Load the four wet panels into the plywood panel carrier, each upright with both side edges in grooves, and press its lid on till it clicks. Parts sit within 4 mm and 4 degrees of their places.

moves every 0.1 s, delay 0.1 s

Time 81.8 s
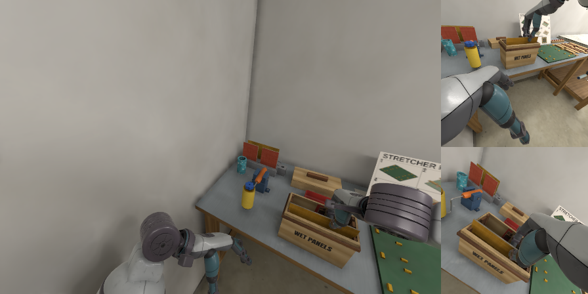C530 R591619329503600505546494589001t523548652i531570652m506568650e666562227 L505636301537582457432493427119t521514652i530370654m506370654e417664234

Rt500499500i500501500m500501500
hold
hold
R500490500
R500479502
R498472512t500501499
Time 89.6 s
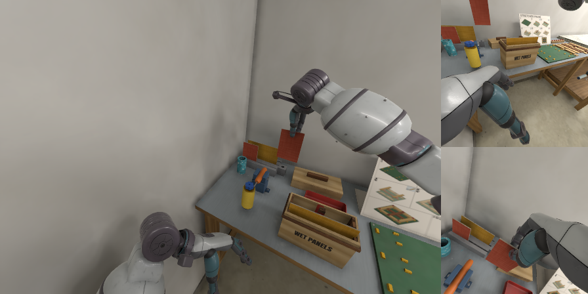C530 R584578405502600506556493583000t523549651i531568652m506567649e635567292 L505636301537582457432493427119t521514652i530370654m506370654e417663234

R514502445499498501500e532502462
R514502445e531501461
R514502445e529499460
R514501446499499501500e528497458
R513500446499498501500e527494455
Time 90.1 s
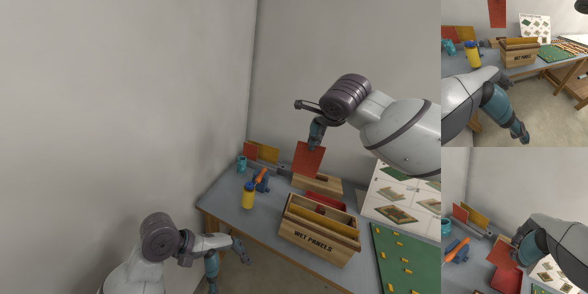C530 R591578374502600507554493584000t523549651i531568652m506567649e650568270 L505636301537582457432493427119t521514652i530370654m506370654e417663234

R513502445e526492453
R514501445499499501500e525488450
R514502446499499501500e524486447
R513502448499498501500e521483446
R512501451e518480446
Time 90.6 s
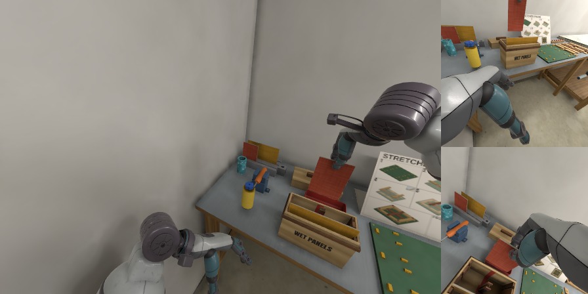C530 R596578348501600507552493585000t523549651i531568652m506567649e663561243 L505636301537582457432493427119t521514652i530370654m506370654e417664234

R510501461e513481455
R507500474
R503501487
hold
hold
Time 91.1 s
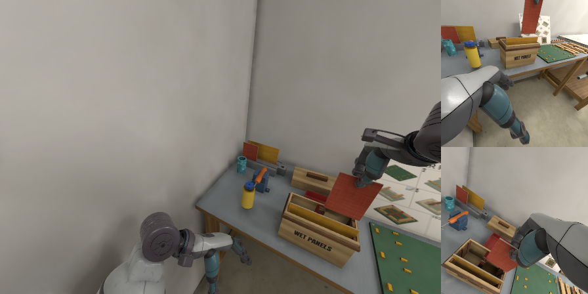C530 R600578334500600507551494586000t523549651i531568652m506567649e666555229 L505636301537582457432493427119t521514652i530370654m506370654e417664234

hold
R500502499501498500500
R501505498502497499500
R501506498
R501505499
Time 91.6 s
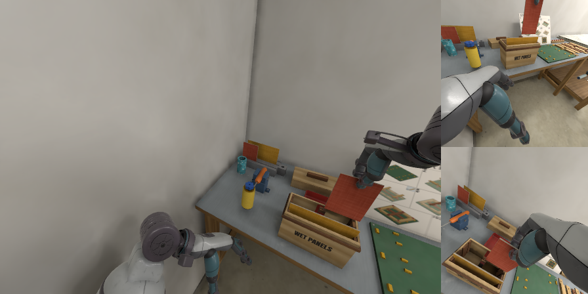C530 R600580333501600508549493587000t523549651i531568652m506567649e667555226 L505636301537582457432493427119t521514652i530370654m506370654e417664234

R500505500
R500506501
R500507500
R500507500
R500505500
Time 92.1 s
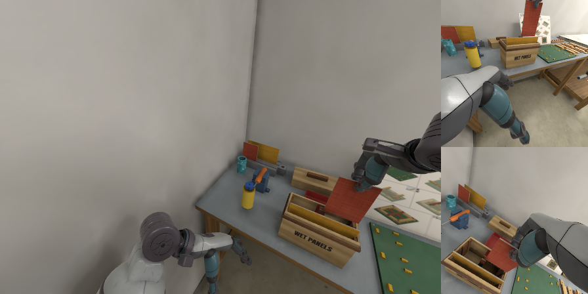C530 R600583333501600508549493587000t523549651i531568652m506567649e667555225 L505636301537582457432493427119t521514652i530370654m506370654e417664234

hold
hold
hold
R499504499
R499509499
R500512500
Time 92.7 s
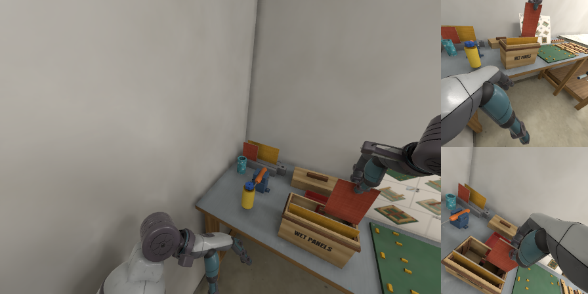C530 R600586333501600508549493587000t523549651i531568652m506567649e667555225 L505636301537582457432493427119t521514652i530370654m506370654e417664234

R500511501
R500510500501500501500
R500510500
hold
R500502500
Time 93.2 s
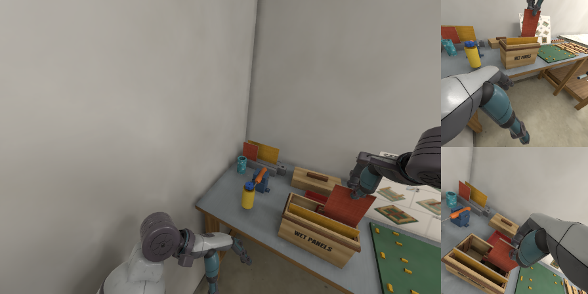C530 R600591333500600509549492587000t523549651i531568652m506567649e667555223 L505636301537582457432493427119t521514652i530370654m506370654e417664234

hold
hold
R500509500499500500500
R501520500498500500500
R501532500496500500500
